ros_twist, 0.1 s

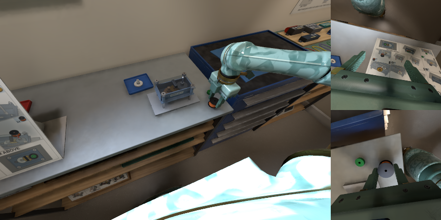R 411 -352 857, 0 0 -100, -100 -2 0, 43. L 402 337 1106, 0 -1 -100, 1 100 -1, 110. Base. Head -21 55. Camera 168 -26 1280, 53 -20 -82, -36 -93 0

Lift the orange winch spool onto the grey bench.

right_twist: {linear: {x: -0.005, y: -0.003, z: -0.019}, angular: {x: 0.00, y: 0.00, z: 0.00}}
right_gripper: {position: 0.037}
left_twist: {linear: {x: 0.000, y: 0.000, z: 0.000}, angular: {x: 0.00, y: 0.00, z: 0.00}}
left_gripper: {position: 0.110}
cmd_vel: {linear: {x: 0.000, y: 0.000}, angular: {z: 0.00}}
head: {pan: 0.00, tilt: 0.00}
